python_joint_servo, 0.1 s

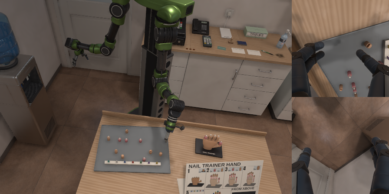R joints 59 12 79 -36 -111 -66, 248 -611 864, 0 0 -100, 100 0 0, 126, tips 0 -75 146, 12 74 147, -12 74 147. L joints 60 -4 116 21 -81 146, 311 546 971, -3 -1 -100, 91 41 -4, 69, tips 0 44 145, 12 -42 146, -12 -43 146. Torso joints 735. Base. Camera 1063 1015 2182, -52 -48 -71, -72 69 6
right.servo_j([1.023, 0.207, 1.384, -0.627, -1.929, -1.146])
right.gripper.move(0.126)
right.move_thumb(0.000, -0.075, 0.146)
right.move_index(0.012, 0.074, 0.147)
right.move_middle(-0.012, 0.074, 0.147)
left.servo_j([1.047, -0.062, 2.025, 0.373, -1.410, 2.556])
left.gripper.move(0.069)
left.move_thumb(0.000, 0.044, 0.145)
left.move_index(0.012, -0.042, 0.146)
left.move_middle(-0.012, -0.043, 0.146)
torso.move(0.735)
base.move(0.000, 0.000, 0.000)

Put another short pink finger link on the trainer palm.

left.servo_j([0.817, -0.123, 2.011, 0.320, -1.283, 2.641])
left.gripper.move(0.070)
left.move_index(0.012, -0.043, 0.146)
